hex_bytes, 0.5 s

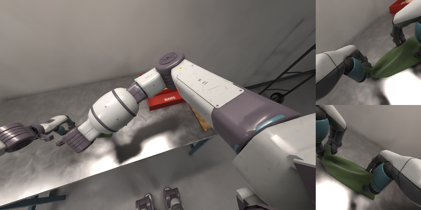R -337 627 283, -3 99 12, -12 -13 98, 51, tips 21 22 153, 30 94 155, 6 94 154. L -507 628 261, 4 100 0, 6 -1 -100, 0, tips 14 -52 151, 32 -63 153, 5 -71 155. Base. Head -14 54. Camera 673, 0 81 58, 100 0 0

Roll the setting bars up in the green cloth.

80780583A80080080091B800800800800800800800800800800800800800800800FFF800800800800800800800800800800800800800800
